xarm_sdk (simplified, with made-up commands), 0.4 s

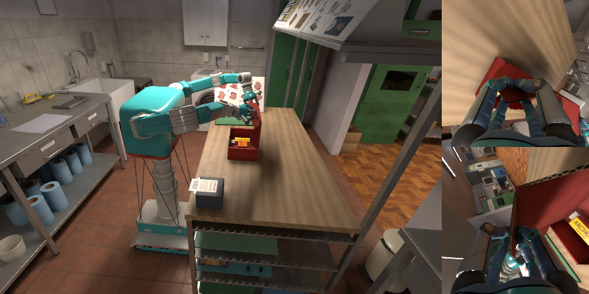R 562 -54 256, 77 56 -31, -63 60 -49, 3, tips 0 -11 119, 5 0 123, 0 5 122, -11 0 121. L 573 154 190, 33 -42 -85, 92 -5 38, 2, tips 0 9 122, 9 0 122, 0 -6 122, -6 0 123. Base. Camera 479 -1111 688, -7 85 -52, 100 10 3
right.set_servo_cartesian([562.2, -53.6, 256.4, -122.6, 54.5, -81.4])
right.set_gripper_position(19)
right.move_thumb(0.0, -11.1, 119.1)
right.move_index(5.1, 0.0, 123.3)
right.move_middle(0.0, 5.2, 122.0)
right.move_ring(-10.8, 0.0, 120.7)
left.set_servo_cartesian([573.5, 154.0, 190.0, 155.9, 21.7, 77.5])
left.set_gripper_position(10)
left.move_thumb(0.0, 9.2, 121.8)
left.move_index(9.1, 0.0, 122.4)
left.move_middle(0.0, -5.8, 122.3)
left.move_ring(-6.0, 0.0, 122.5)
base.move(0.0, 0.0, 0.0)

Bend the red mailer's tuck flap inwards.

right.set_servo_cartesian([562.9, -55.2, 244.7, -96.4, 48.3, -61.2])
right.set_gripper_position(0)
right.move_thumb(-1.0, -2.1, 113.1)
right.move_index(-25.0, 0.0, 97.3)
right.move_middle(0.0, -22.4, 98.4)
right.move_ring(13.6, 2.0, 101.7)
left.set_servo_cartesian([573.2, 154.4, 190.9, 156.0, 21.7, 77.7])
left.set_gripper_position(0)
left.move_thumb(-2.0, -0.9, 116.5)
left.move_index(-15.9, -5.0, 102.4)
left.move_middle(-4.0, 28.2, 88.3)
left.move_ring(20.0, -5.0, 101.5)
base.move(0.0, 0.1, 0.0)
